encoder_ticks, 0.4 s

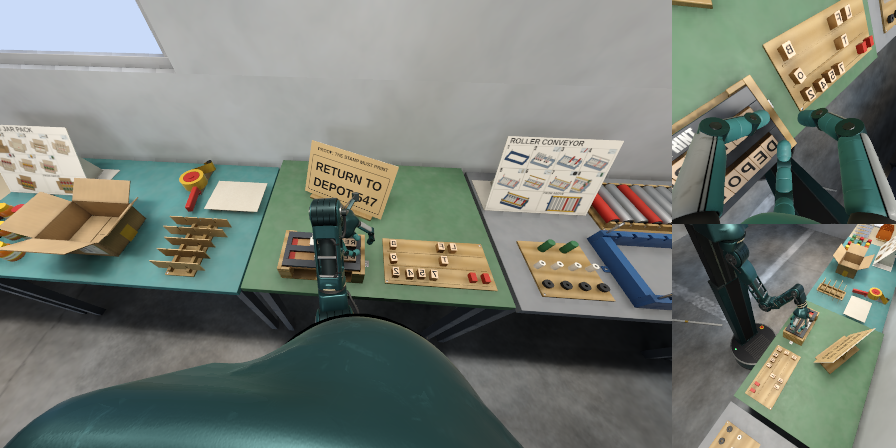R joints -22 19 121 -14 -107 142, 474 48 955, 11 -52 -85, -76 -59 27, 40, tips 0 -28 152, 24 14 152, -25 14 152. Torso joints 668. Base. Camera 101 20 1554, 57 16 -81, 27 -96 0
1799,2266,3422,1888,831,3665,40,0,-28,152,24,14,152,-25,14,152,668,0,0,2048

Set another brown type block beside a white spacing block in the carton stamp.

1991,2213,3446,1995,880,3536,40,0,-29,152,25,14,152,-24,14,152,668,0,0,2048
